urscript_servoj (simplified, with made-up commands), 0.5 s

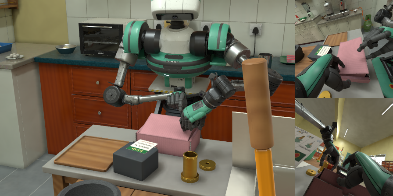R joints 36 16 -86 117 -66 -81 88, 407 113 121, 83 24 -50, 52 -3 85, 28, tips 15 17 125, 15 76 126, 6 43 74, -10 40 66, -21 39 59. L joints 61 49 -48 90 100 -84 -29, 487 175 99, -34 -8 -94, -38 92 6, 28, tips 15 -17 124, 15 -76 126, 6 -44 75, -10 -40 66, -21 -39 59. Torso joints 223. Base. Camera 1754 434 655, -90 -31 -32, -32 95 -1
right: servoj([0.6321, 0.2731, -1.4943, 2.0408, -1.1437, -1.4059, 1.5277])
right: rq_move(181)
right: set_thumb([0.015, 0.017, 0.125])
right: set_index([0.015, 0.076, 0.126])
right: set_middle([0.006, 0.043, 0.074])
right: set_ring([-0.010, 0.040, 0.066])
right: set_little([-0.021, 0.039, 0.059])
left: servoj([1.0720, 0.8574, -0.8304, 1.5689, 1.7481, -1.4641, -0.5058])
left: rq_move(181)
left: set_thumb([0.015, -0.017, 0.124])
left: set_index([0.015, -0.076, 0.126])
left: set_middle([0.006, -0.044, 0.075])
left: set_ring([-0.010, -0.040, 0.066])
left: set_little([-0.021, -0.039, 0.059])
set_torso([0.223])
set_base([0.000, 0.000, 0.0000])

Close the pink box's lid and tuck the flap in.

right: servoj([0.6196, 0.2669, -1.3816, 2.1688, -0.9275, -1.4365, 1.3694])
right: rq_move(182)
right: set_thumb([0.015, 0.018, 0.125])
right: set_index([0.015, 0.077, 0.125])
right: set_little([-0.021, 0.039, 0.060])
left: servoj([1.0395, 0.8543, -0.8419, 1.5602, 1.7310, -1.4422, -0.5312])
left: rq_move(183)
left: set_thumb([0.015, -0.018, 0.124])
left: set_index([0.016, -0.073, 0.126])
set_base([0.000, 0.000, 0.0001])
